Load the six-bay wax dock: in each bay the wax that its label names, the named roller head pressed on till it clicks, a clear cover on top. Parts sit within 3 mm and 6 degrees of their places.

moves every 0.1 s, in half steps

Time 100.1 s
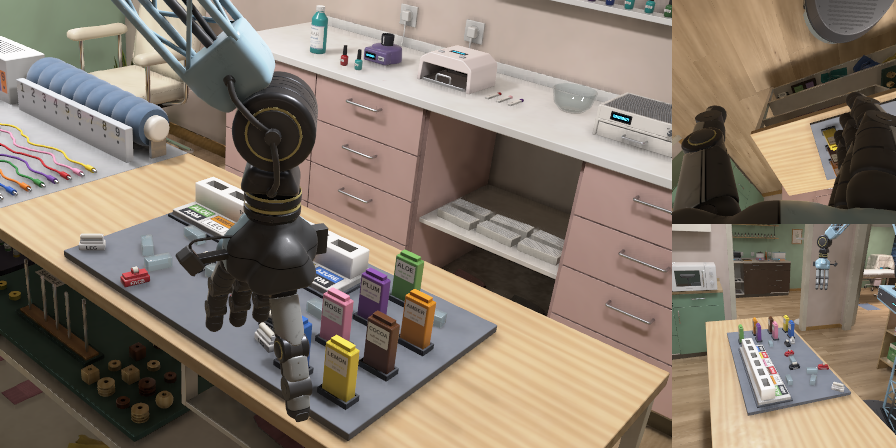C527 R490641438500600500455500590152t500408676i530590678m500590678r470590678e403494442

hold
R504490509t500503500i500497500m500497500r500497500
R509476521t500507500i500493500m500493500r500493500
R519472549500506500500t500510500i500490500m500490500r500490500
R529480579500512500500t500510499i500490499m500490499r500490499
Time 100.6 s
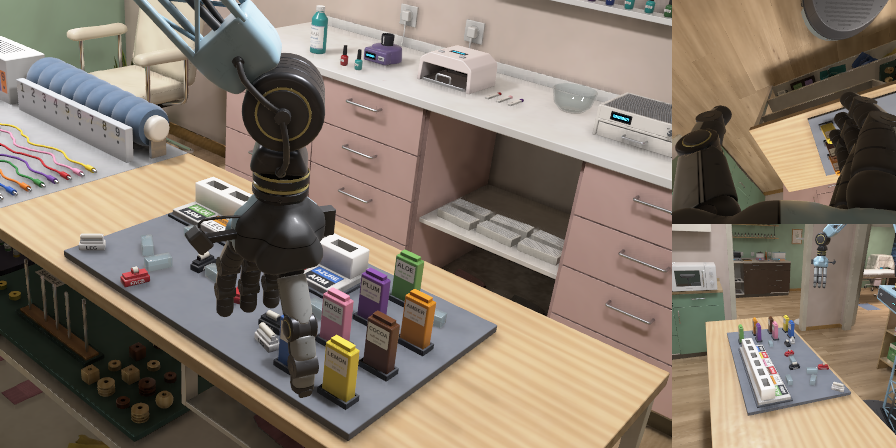C527 R492636445500600500458500591141t500416677i530581679m500581679r470581679e403492445

R540490601500518500500t500509499i500490499m500490499r500490499
R542498608500522500500t500507500i500490500m500490500r500490500
R541504610502526501500t500507500i500490500m500490500r500490500
R542506608502526501500t500507500i500489500m500489500r500489500
R543508610502526501500t500507500i500489500m500489500r500489500
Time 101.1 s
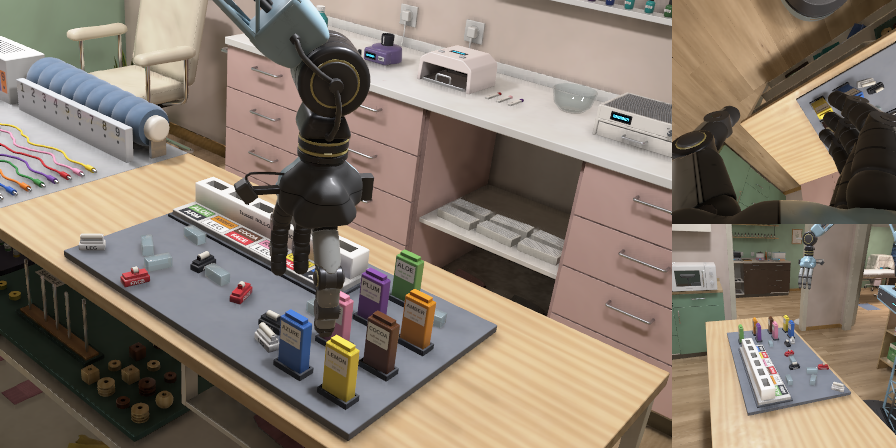C527 R503637472500600501478499598114t500428676i530564678m500564678r470564678e413494457

R544510608500526500500t500508499i500489500m500489500r500489500
R542512608501526498500t500508499i500489500m500489500r500489500
R542514608501526498500t500509500i500489500m500489500r500489500
R540516607502526499500t500509500i500489500m500489500r500489500
R541516610502526501500t500510500i500488500m500488500r500488500
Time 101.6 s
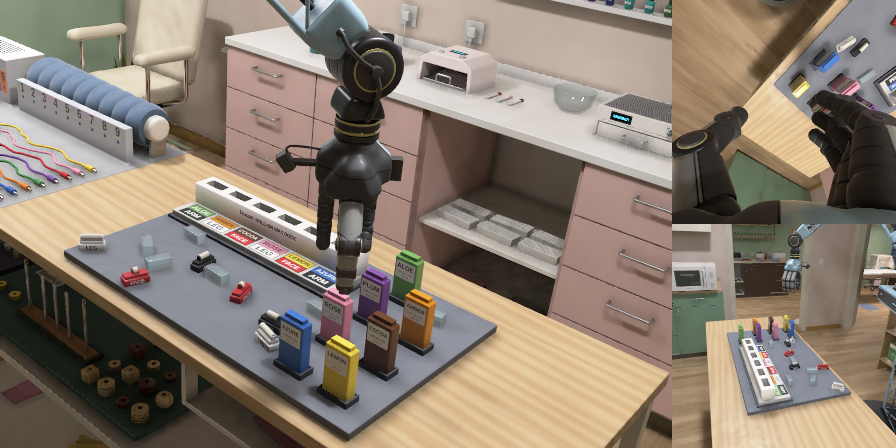C527 R513640500500600501502499600085t500439676i530548678m500548678r470548678e425499470

R542516608502526501500t500511500i500495500m500495500r500495500
R542518608501526498500t500510500i500495500m500495500r500495500
R543518606501526498500t500510500i500497500m500497500r500497500
R540520607501526498500t500511500
R543522606501526498500t500505500i500497500m500497500r500497500
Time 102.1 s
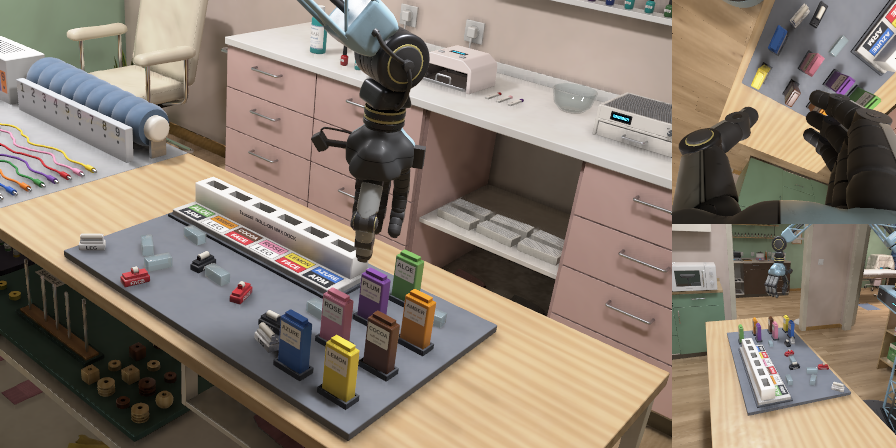C527 R524645528500600501525499597064t500454676i530541678m500541678r470541678e437508487

R542524608501526498500t500516498i500490499m500490499r500490499
R540524607502526499500t500502500i500499500m500499500r500499500
R541526605502526499500t500501500i500502500m500502500r500502500
R541528603501526498500
R541532605501526498500t500498500
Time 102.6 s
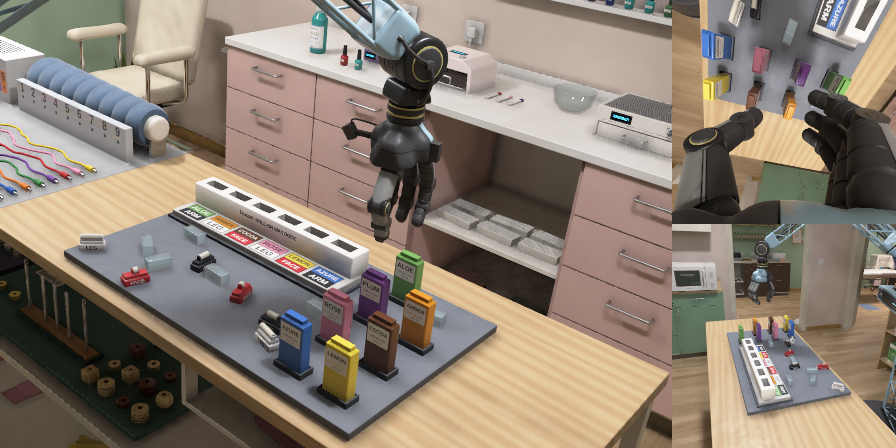C527 R535652555500600502547498588058t500458676i530540678m500540678r470540678e447521505

R541534605501526496500
R540536601501526496500
R538542598501524498500
R537550596502520499500
R530554577502512499500
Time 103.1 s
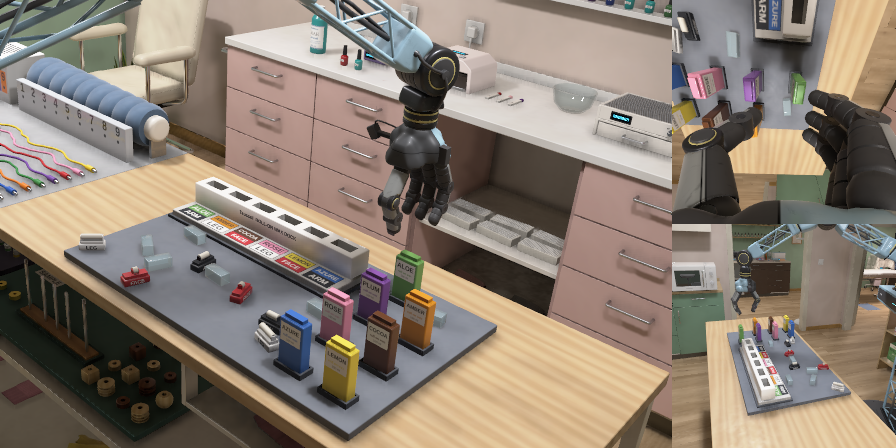C527 R544663581501600502565498576059t500458676i530540678m500540678r470540678e454540524

R521552550501506496500
R512540524
R504528509501500498500
R499514502
R499506498
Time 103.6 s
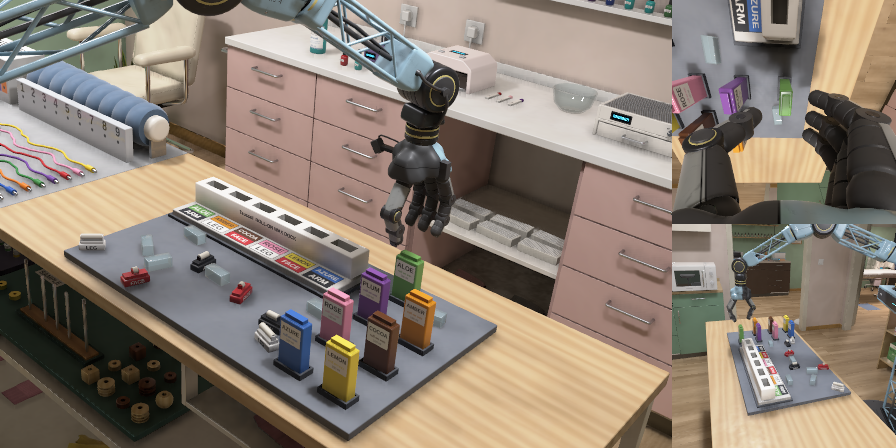C527 R546671586502600502566497575059t500458676i530540678m500540678r470540678e457550530

R501502498
hold
hold
hold
R500500500
R504512501t500504500i500497500m500497500r500497500
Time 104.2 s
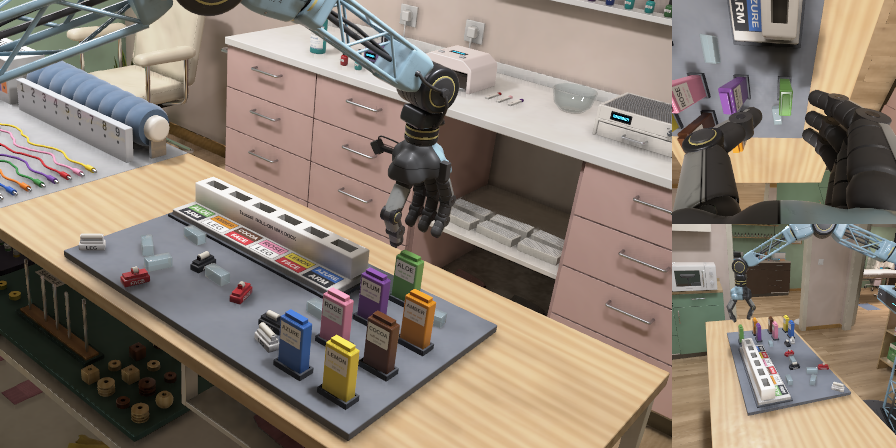C527 R546671586502600502566497575059t500458676i530540678m500540678r470540678e457550530

R508528502500498500500t500507500i500493500m500493500r500493500
R508540502t500510500i500490500m500490500r500490500
R507544504t500504500i500498500m500498500r500498500
R504544501t500515497i500493499m500493499r500493499
R500546500t500502500i500498500m500498500r500498500e511530497
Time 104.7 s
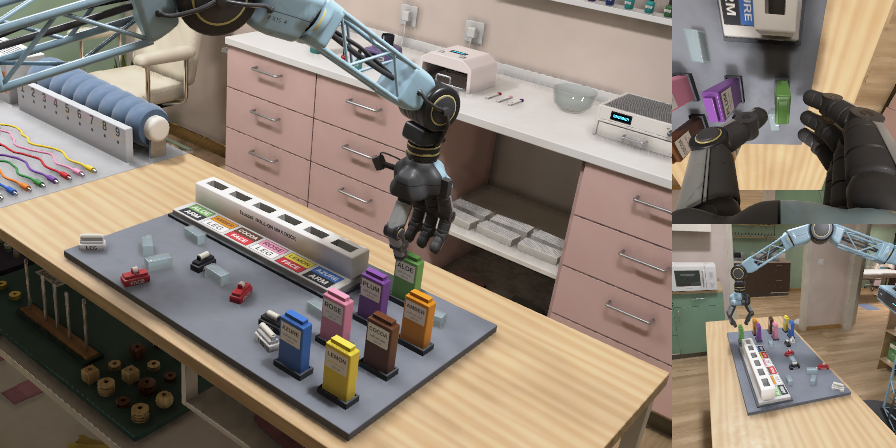C527 R548681587502600502565497576042t500467675i530532678m500532678r470532678e459558531

R500540500t500503500
R500534500t500513497i500492499m500492499r500492499
R500522500t500499500i500499500m500499500r500499500
R500512500t500497501
R501506498t500493502
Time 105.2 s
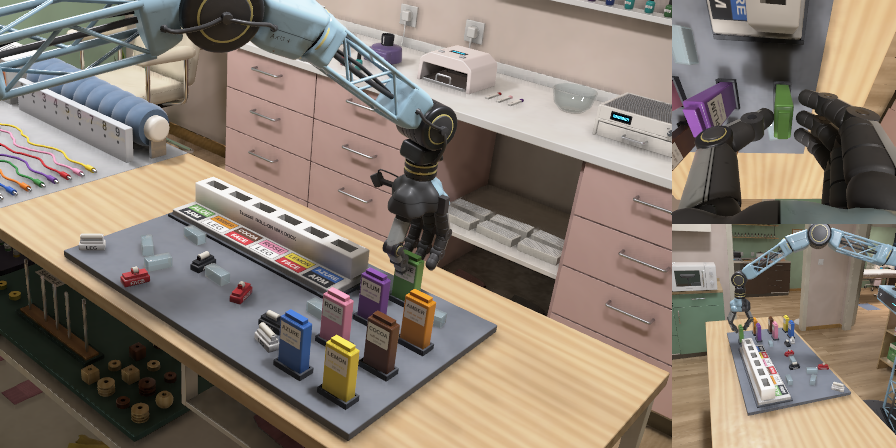C527 R548688587502600502565497576032t500473675i530528677m500528677r470528677e461562531

hold
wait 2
Rt500502500i500499500m500499500r500499500
Rt500505500i500496500m500496500r500496500
Rt500508500i500492500m500492500r500492500
Rt500510500i500490500m500490500r500490500
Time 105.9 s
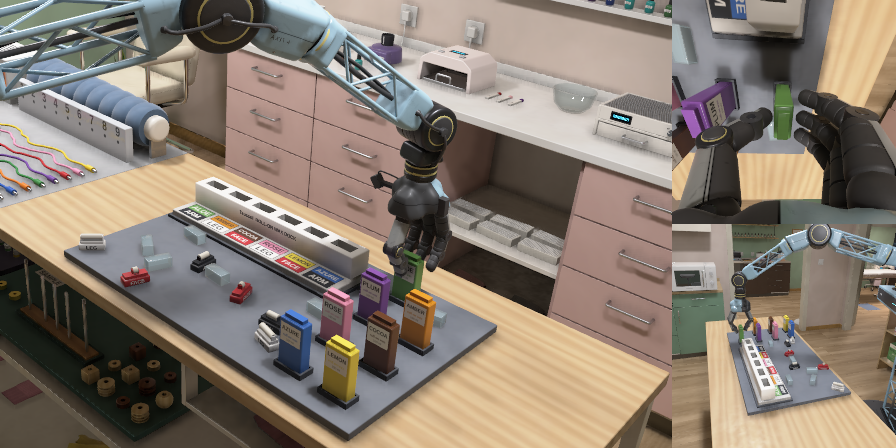C527 R548689587502600502565497576029t500473676i530525678m500525678r470525678e461563531

Rt500505500i500496500m500496500r500496500
Rt500501500i500496500m500496500r500496500
Rt500503499i500499500m500499500r500499500
Rt500509497i500497499m500496499r500497499
Rt500515495i500495498m500494498r500495498
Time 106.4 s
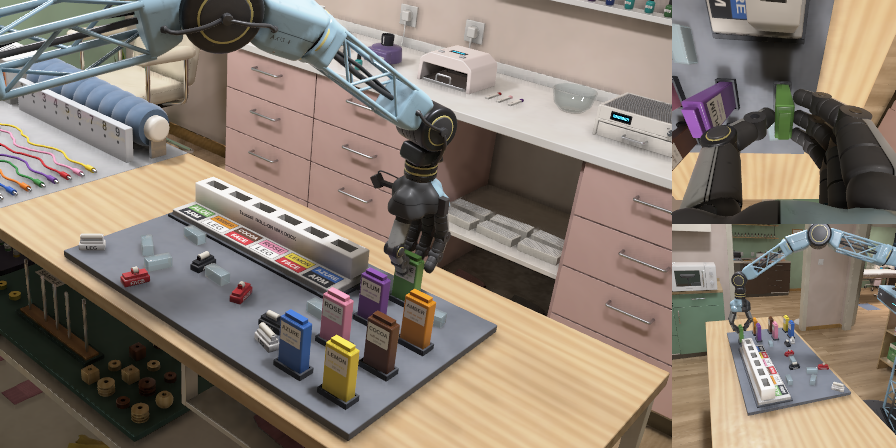C527 R548688587502600502565497576021t500477676i530520678m500521678r470520678e461563531

Rt500515494i500494498m500493498r500494498
Ri500493498m500492498r500493498
Rm500492497
Rm500491497
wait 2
R498474501
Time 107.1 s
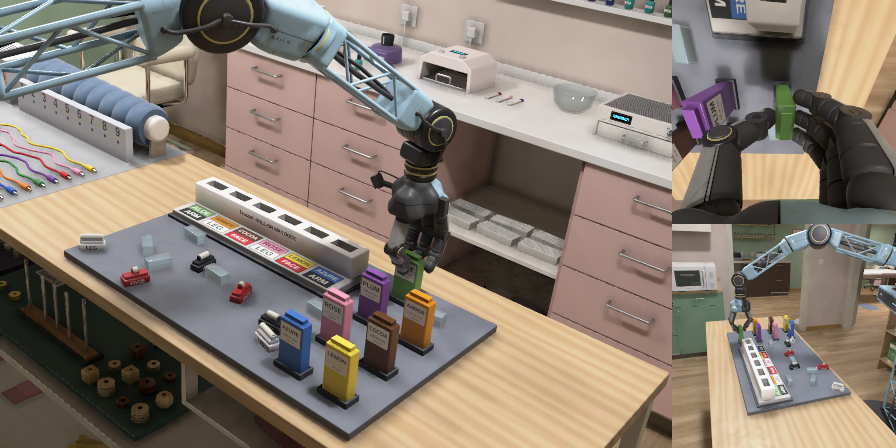C527 R548689587502600502565497576019t500479675i530520678m500521678r470520678e461563531

R492448506
R478420519
R462412531
R448418545
R435430554500500500500
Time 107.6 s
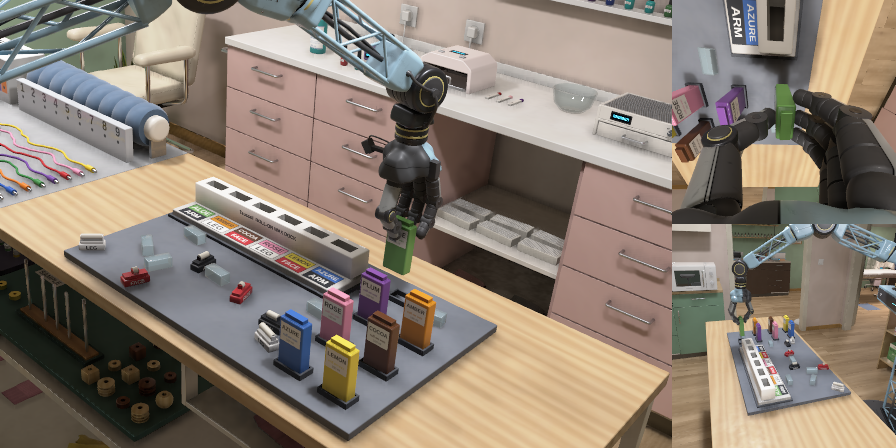C527 R541671592503600503565496576019t500479675i530520678m500521678r470520678e455548532

R427444560
R423452565
R421462567
R418468568
R416474570502500501500
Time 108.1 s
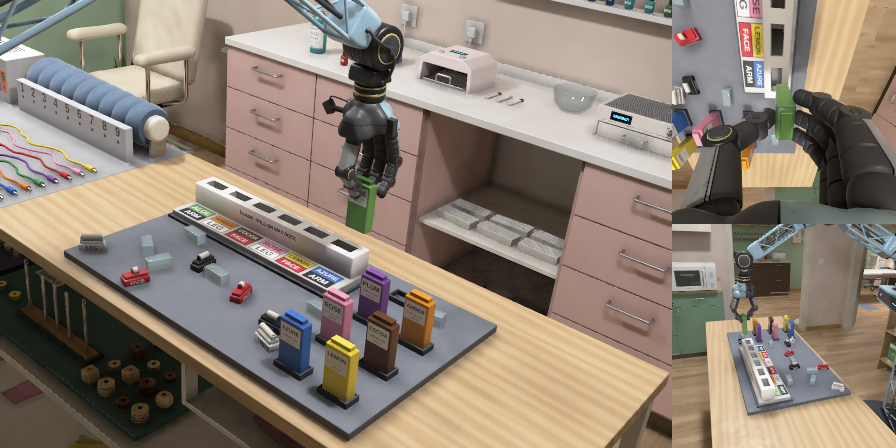C527 R521660609503600503565496576019t500479675i530520678m500521678r470520678e443534540

R416478570
R416482570
R416486570
R415488571
R415490571
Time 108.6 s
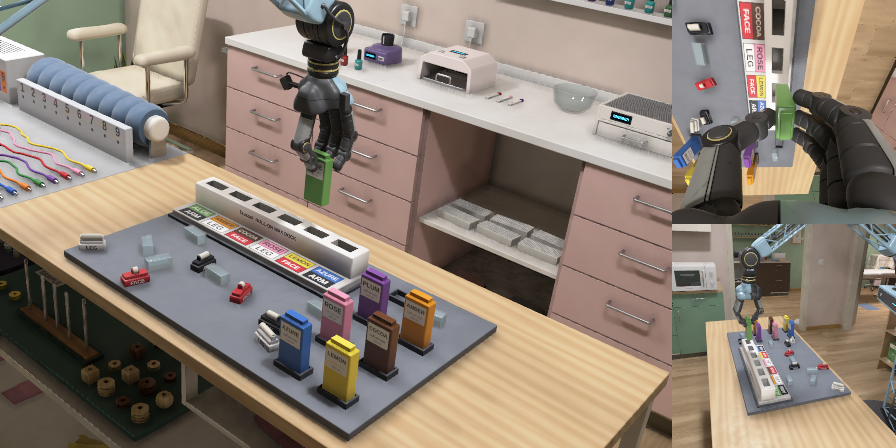C527 R499655627503600504565495576019t500479675i530520678m500521678r470520678e432527549

R413494571
R415496571
R415496571
R416500570
R414504569502502499500
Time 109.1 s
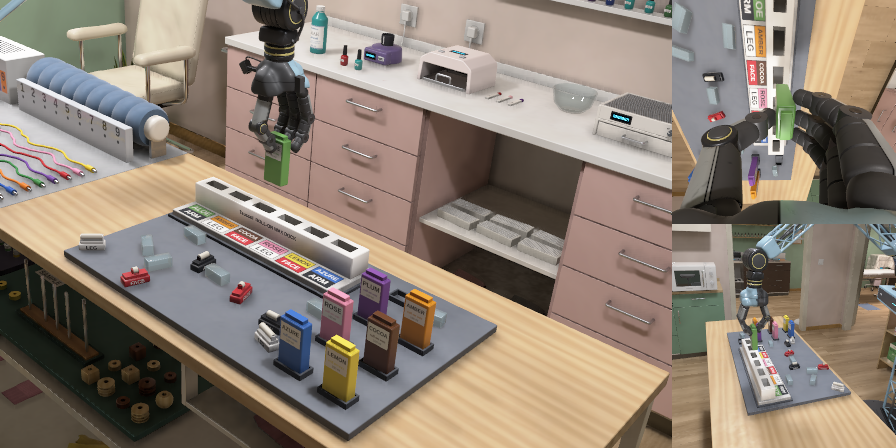C527 R477655645503600503565495576019t500479675i530520678m500521678r470520678e422525559

R415506571
R413508571e466508540
R416512570
R419518566
R424522563
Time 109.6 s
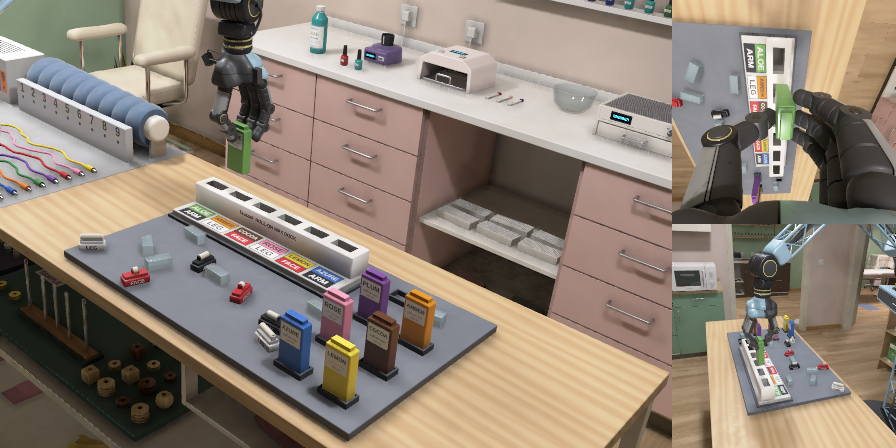C527 R456658663504600504566494575019t500479675i530520678m500521678r470520678e412528570

R438528551
R457530534
R481524515
R495516505
R502508501
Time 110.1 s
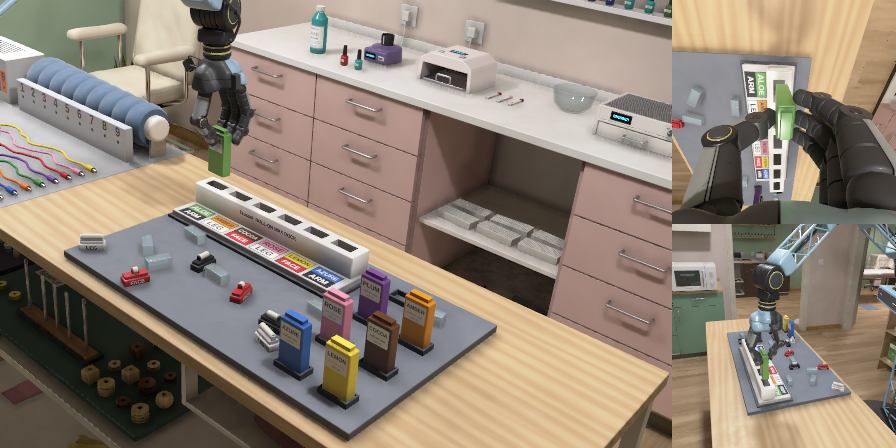C527 R446664671504600504566494575019t500479675i530520678m500521678r470520678e408533577

R501506498
hold
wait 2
R500498500
hold
R499502498
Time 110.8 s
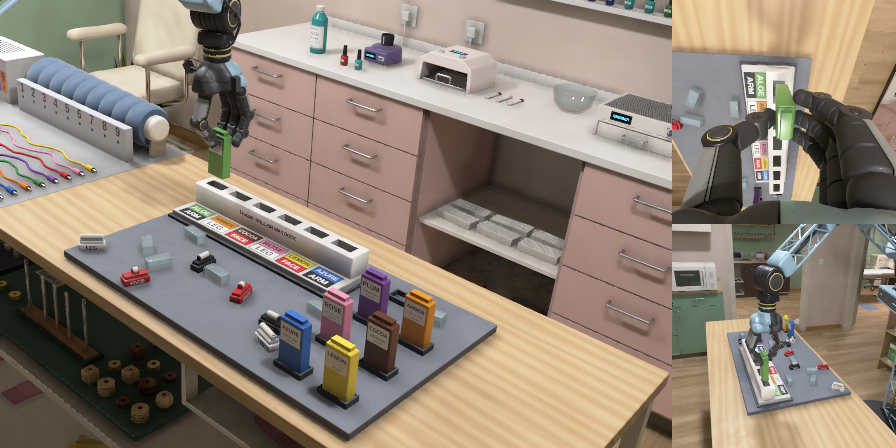C527 R446665671504600504566494575019t500479675i530520678m500521678r470520678e408533577

R495510495501498498500
R496518493
R495522495
R497526495
R499530498
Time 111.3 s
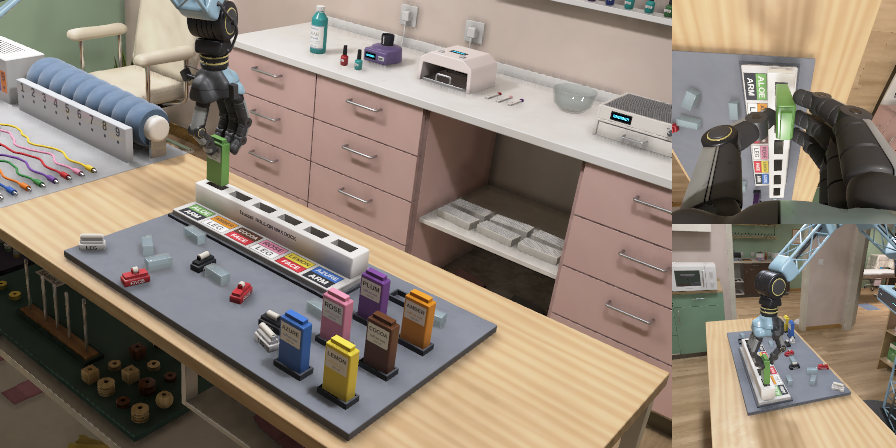C527 R445670670504600505565494576019t500479675i530520678m500521678r470520678e408534578

R498536499
R500542500t500512496r500492498
R500544500
R501540498
R500530500502500499500
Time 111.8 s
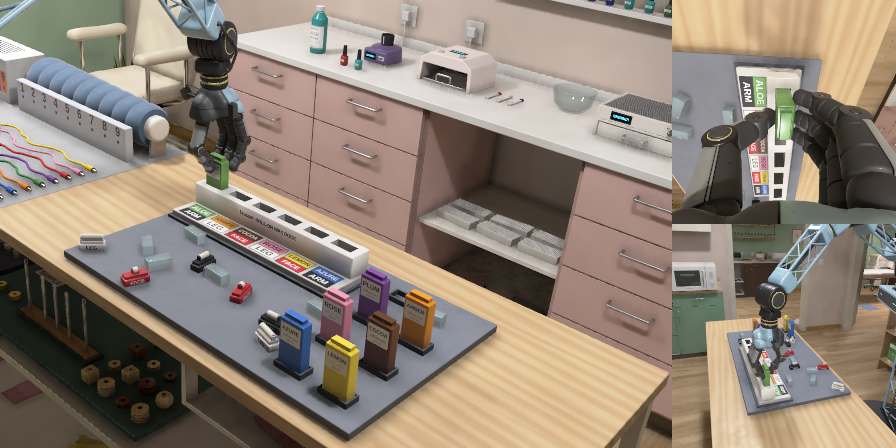C527 R445681670504600504565494576019t500478676i530520678m500521678r470520678e409540581

R498520499
R498512499
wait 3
Rt500507498i500496499m500495499r500496499
Rt500499500i500499500m500499500r500499500
Ri500501500m500501500r500501500
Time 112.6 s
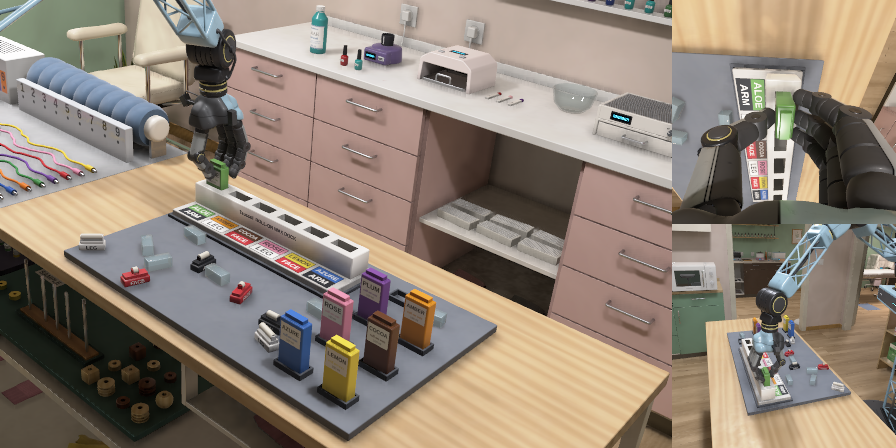C527 R445684670505600505565493576021t500477676i530520678m500521678r470520678e409542582

hold
Rt500500499i500501500m500501500r500501500
Rt500499500i500501500m500501500r500501500
Rt500495500i500505500m500505500r500506500
Rt500490500i500510500m500508500r500510500
Rt500488500i500511500m500511500r500511500
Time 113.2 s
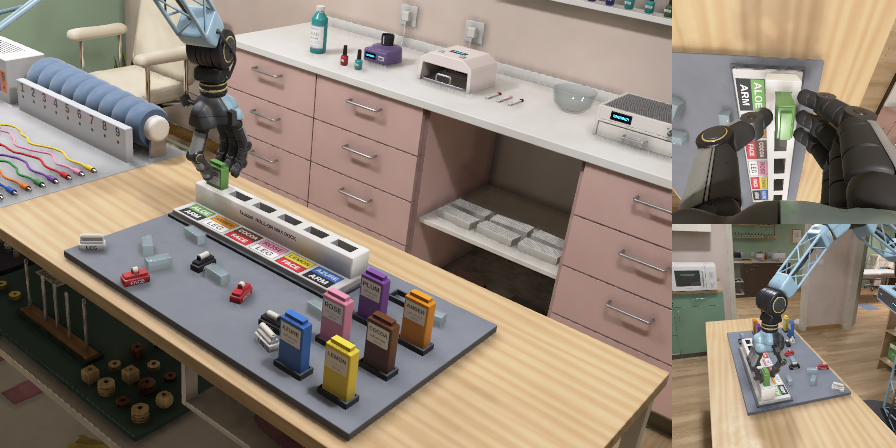C527 R445684670505600505565493576034t500471676i530528678m500528678r470528678e409542582

Rt500488500i500512500m500511500r500511500
Rt500489500i500511500m500511500r500511500
Rt500492500
hold
hold
hold
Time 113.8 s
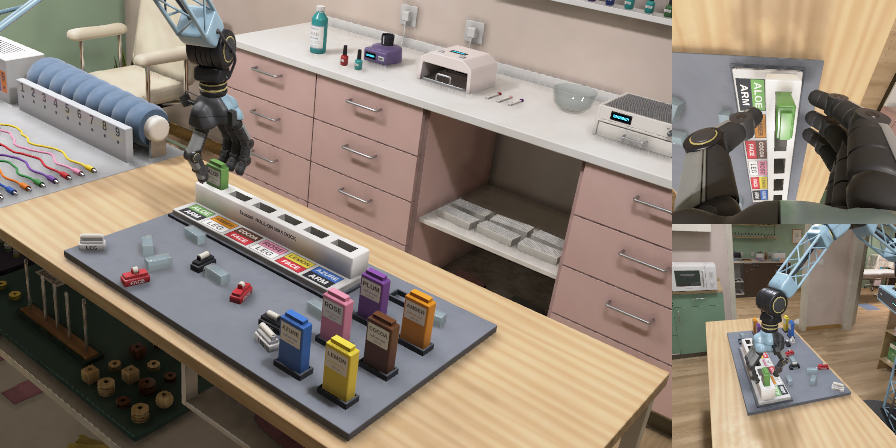C527 R445684670505600506565493576059t500458676i530540678m500540678r470540678e409542582

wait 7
R504490493
R513470483
R531458465
R550458441
R566466423498500501500
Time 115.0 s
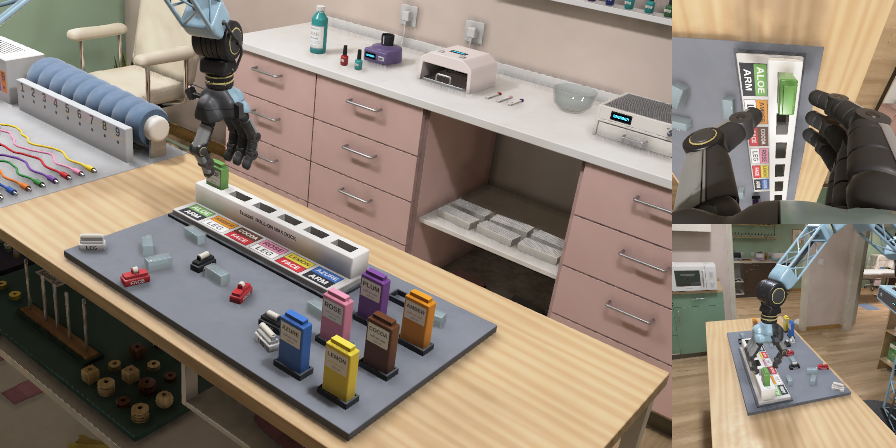C527 R450677663505600506565492576059t500458676i530540678m500540678r470540678e412535576

R574472417
R574478415
R575482413
R575484413
R575486413
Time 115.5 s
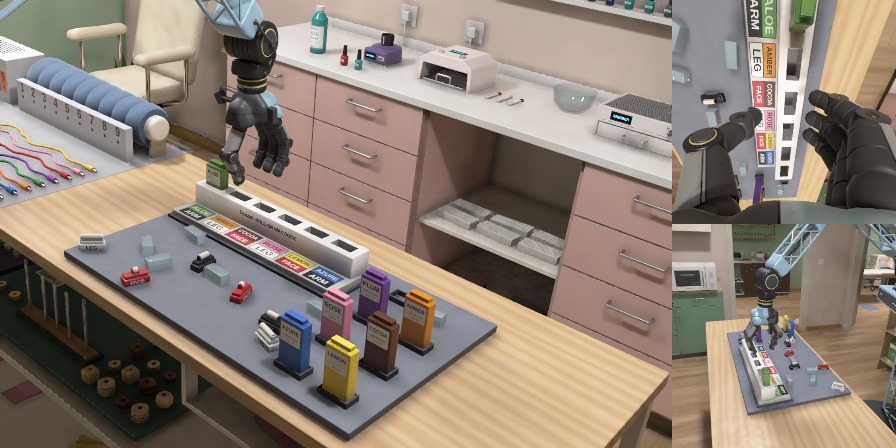C527 R469671642505600505565493576059t500458676i530540678m500540678r470540678e421527562

R573488413498500501500
R574490415
R574490415e542494441
R575492413499502502500
R575494413
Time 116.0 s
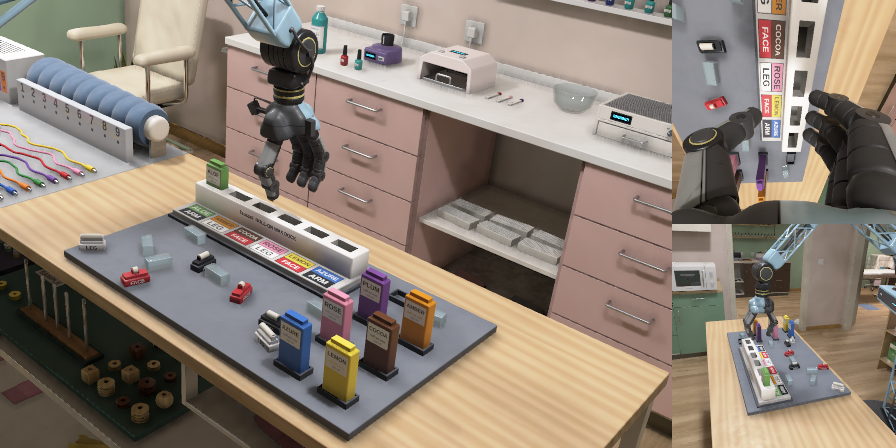C527 R489669620504600504565494576059t500458676i530540678m500540678r470540678e431525547

R575494413
R574496415
R574496415
R575498413
R575498413498500501500
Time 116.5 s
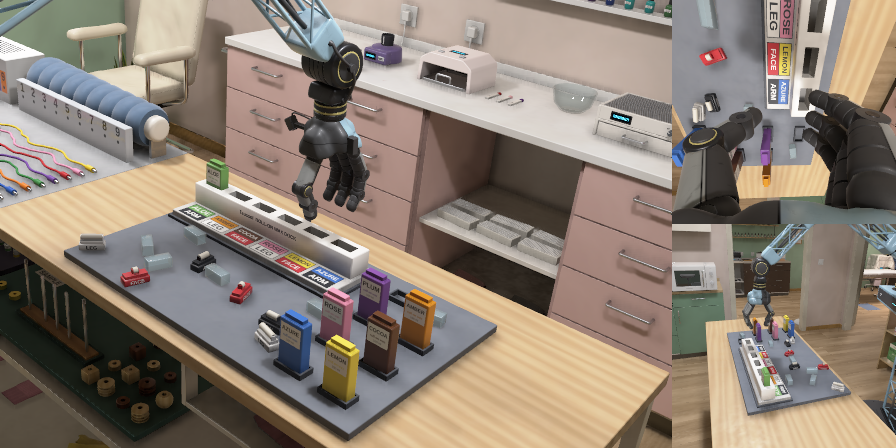C527 R508668598503600504566495575059t500458676i530540678m500540678r470540678e440525533

R575498413
R574498415
R574500415
R575502413
R575506413
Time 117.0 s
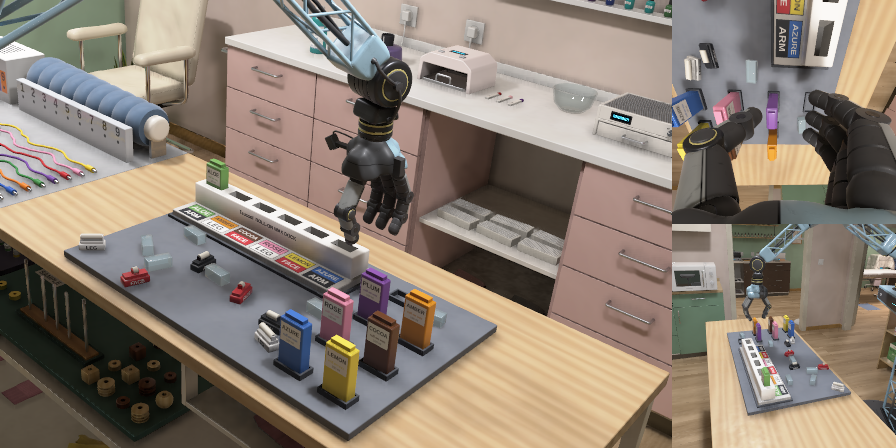C527 R527668576502600503565496575059t500458676i530540678m500540678r470540678e449529521

R575508413
R572510415
R572512416498500499500
R562518428
R549524445
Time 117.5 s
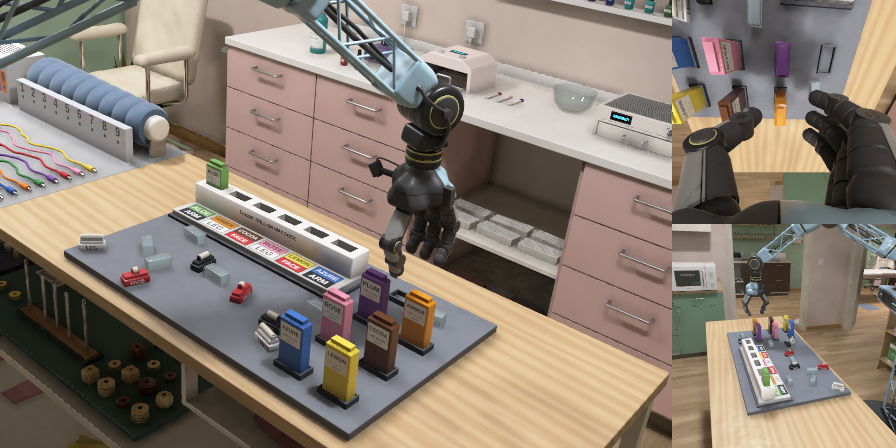C527 R546670555502600503565497576059t500458676i530540678m500540678r470540678e457538510

R528526468
R512522487
R501514498
R498508501
hold
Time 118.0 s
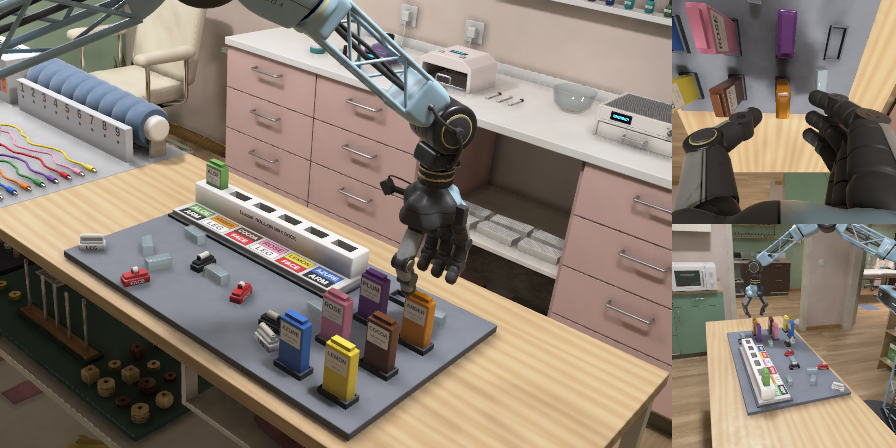C527 R550675550502600502565497575059t500458676i530540678m500540678r470540678e460543508

hold
hold
R500514500t500502500i500498500m500498500r500498500
R501530498t500505500i500495500m500494500r500494500
R501544498t500509500i500491500m500491500r500491500
R502544501t500511500i500489500m500489500r500489500
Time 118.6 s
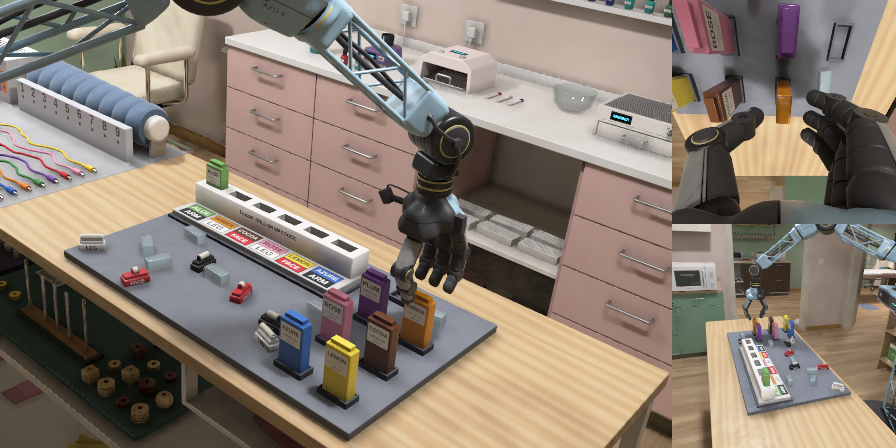C527 R550681550502600502566497575051t500462676i530536678m500536678r470536678e461546509

R500540500t500512500i500489500m500489500r500489500
R500532500t500512500i500489500m500488500r500489500
R501524498t500512500i500489500m500488500r500488500
R500514500t500503499i500498499m500498499r500498499
Rt500507498i500496499m500496499r500495499
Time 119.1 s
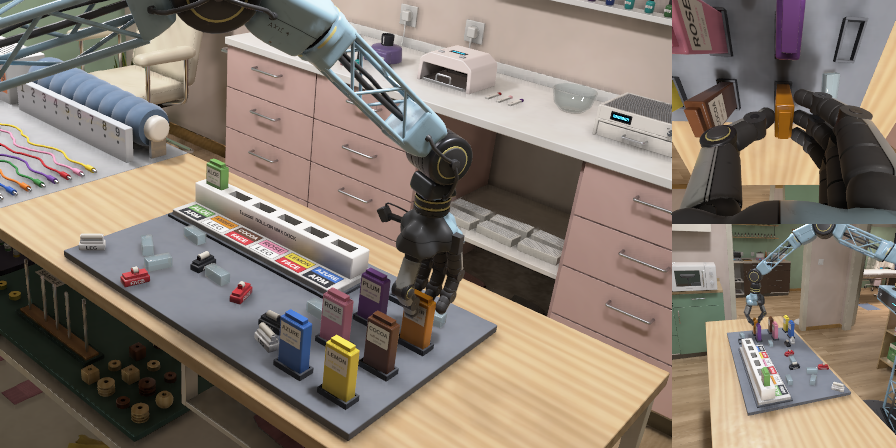C527 R550688550502600502566497575021t500476676i530521678m500521679r470520678e463551510

Rt500511496i500494498m500493498r500494498
Rt500514495i500493498m500491497r500492497
hold
R500496500i500494498m500492497r500493498
R500474500
